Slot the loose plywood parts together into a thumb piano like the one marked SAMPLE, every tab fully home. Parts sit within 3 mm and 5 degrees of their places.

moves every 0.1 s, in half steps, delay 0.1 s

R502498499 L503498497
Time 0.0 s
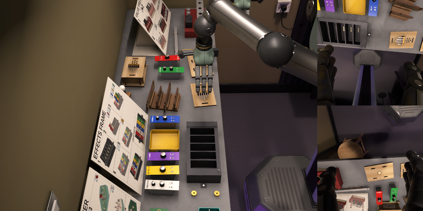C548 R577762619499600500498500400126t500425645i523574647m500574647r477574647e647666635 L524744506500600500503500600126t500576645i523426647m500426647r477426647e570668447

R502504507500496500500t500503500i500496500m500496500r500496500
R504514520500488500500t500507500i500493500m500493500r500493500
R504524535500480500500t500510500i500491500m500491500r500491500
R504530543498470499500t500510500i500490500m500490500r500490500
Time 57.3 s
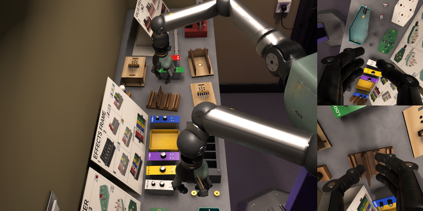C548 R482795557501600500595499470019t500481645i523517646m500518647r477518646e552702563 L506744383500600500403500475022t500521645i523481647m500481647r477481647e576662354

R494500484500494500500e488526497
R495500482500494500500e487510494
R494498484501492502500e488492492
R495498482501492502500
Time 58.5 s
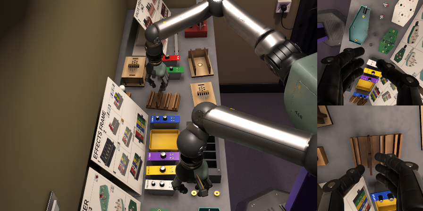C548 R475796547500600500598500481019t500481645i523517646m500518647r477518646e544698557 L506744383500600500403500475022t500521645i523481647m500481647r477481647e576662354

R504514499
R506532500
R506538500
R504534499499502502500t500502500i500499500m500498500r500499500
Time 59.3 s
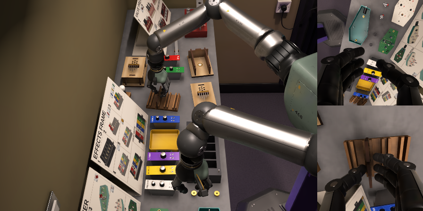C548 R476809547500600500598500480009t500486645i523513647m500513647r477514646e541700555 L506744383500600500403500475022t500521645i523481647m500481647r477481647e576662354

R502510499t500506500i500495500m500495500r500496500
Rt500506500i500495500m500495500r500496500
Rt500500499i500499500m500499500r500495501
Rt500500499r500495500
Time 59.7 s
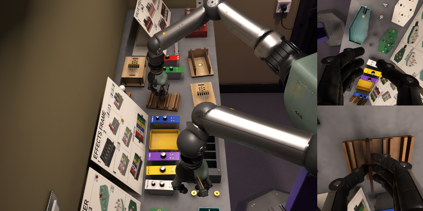C548 R476810547500600500598500480003t500489646i523510647m500510647r477510647e540700555 L506744383500600500403500475022t500521645i523481647m500481647r477481647e576662354

R504496499t500510496i500495498m500495498r500497499
R504482501t500523489i500488495m500488495r500492495
R504466501t500532480i500483492m500483492r500486492
R510450503500504500500t500532479i500482491m500481491r500484491
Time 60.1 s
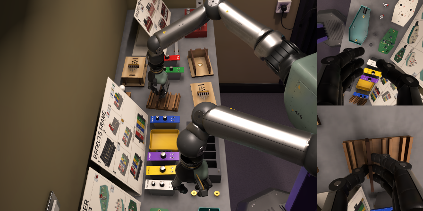C548 R476808547500600500598500480000t500491645i523509647m500509647r477509647e541700555 L506744383500600500403500475022t500521645i523481647m500481647r477481647e576662354

R514444508500508500500t500531480
R516456509500510500500i500481491e520514516
R516476509500510500500e512516510
R514488508501508498500e507514506
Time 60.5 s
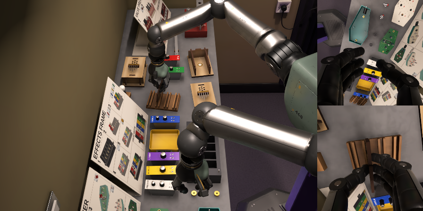C548 R478799549500600499596500473000t500492645i523509647m500509647r477509646e547703560 L506744383500600500403500475022t500521645i523481647m500481647r477481647e576662354

R512488508502506499500
R514488508502508501500
R515488506500508500500
R515488506500506500500e508512502
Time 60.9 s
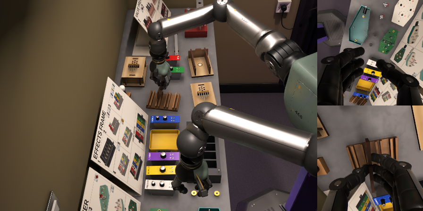C548 R479797550500600500595500468000t500492645i523509647m500509647r477509646e549709562 L506744383500600500403500475022t500521645i523481647m500481647r477481647e576662354

R515486506500506500500e504494501 Le496500505
R517488507500508500500e506482502 Le498502506
R521484513500512500500e510460503
R540478526501520498500e524428505
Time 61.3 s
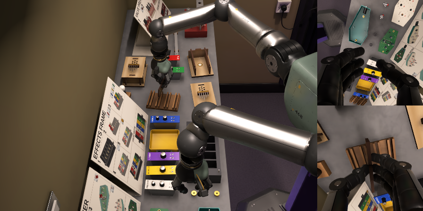C548 R481795552500600499593499464000t500492645i523509647m500509647r477509646e550707562 L506744383500600500403500475022t500521645i523481647m500481647r477481647e576662354

R557476540501530498500
R563474548499536498500
R565478548499538498500
R563482548499538498500
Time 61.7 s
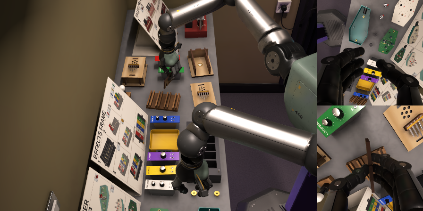C548 R493790561502600499581498441000t500492644i523509647m500509647r477509646e560688564 L506744383500600500403500475022t500521645i523481647m500481647r477481647e576662354

R561482547498536499500t500530481m500481490r500483492
R558484544498536499500
R560482545499536498500
R561482547499536498500
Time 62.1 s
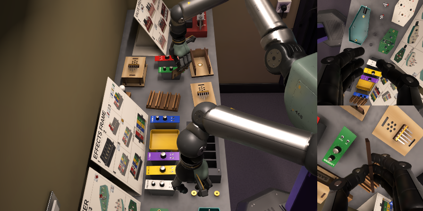C548 R505787572503600497561496421000t500492645i523509647m500509647r477509646e571680565 L506744383500600500403500475022t500521645i523481647m500481647r477481647e576662354

R559484547498536499500
R560486545498536499500
R560486545498536499500
R561490547498536499500
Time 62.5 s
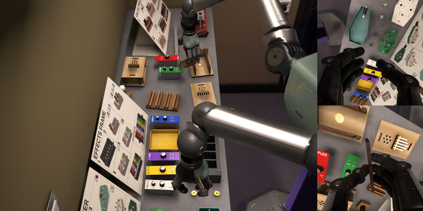C548 R516785581502600495541494409000t500492645i523509647m500509647r477509646e578676565 L506744383500600500403500475022t500521645i523481647m500481647r477481647e576662354

R561496547498536499500
R559510547499536498500
R553524541498532499500
R534536525500520500500
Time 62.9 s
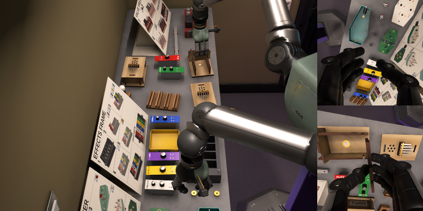C548 R530787592501600492513492401000t500492645i523509647m500509647r477509646e588676566 L506744383500600500403500475022t500521645i523481647m500481647r477481647e576662354

R517538511
R506524502
hold
hold
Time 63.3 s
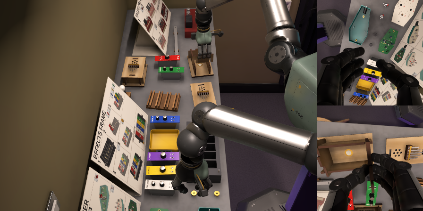C548 R531793593501600493510493401000t500492645i523509647m500509647r477509646e587678567 L506744383500600500403500475022t500521645i523481647m500481647r477481647e576662354

hold
R504514501498502501500
R503530505496504501500
R501530504
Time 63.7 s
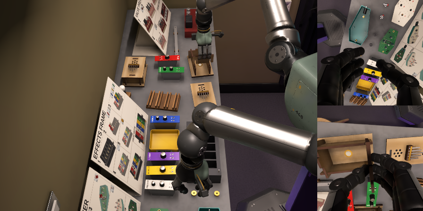C548 R531796594501600491508491401000t500492645i523509647m500509647r477509646e586680568 L506744383500600500403500475022t500521645i523481647m500481647r477481647e576662354

R502524501t500529482
R502526499
R503532497499500502500
R503542497
